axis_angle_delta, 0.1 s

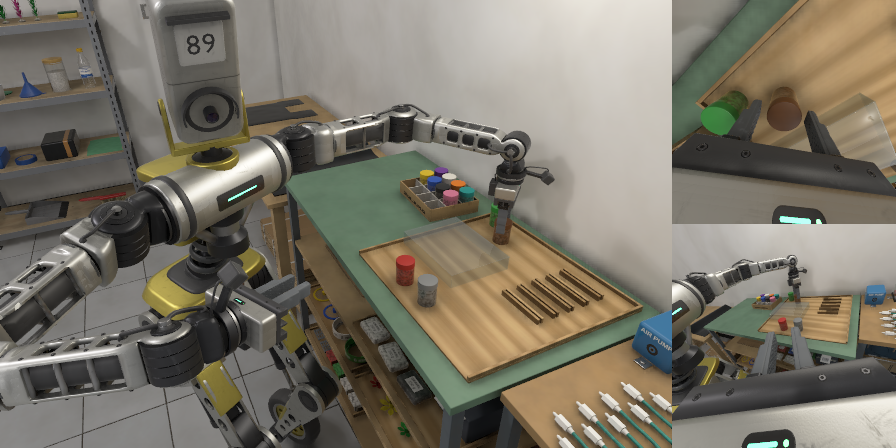R 370 -134 268, 0 98 -17, 100 0 0, 21. L 446 553 62, 0 0 -100, 19 -98 0, 61. Base. Camera 777 -518 705, -55 66 -51, 79 62 -5

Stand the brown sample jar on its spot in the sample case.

right rotation: -0.01 -0.80 -0.60 0.1
left position: 0.0 -0.1 0.1; gripper: 3.8
base: 0.0 0.0 0.0
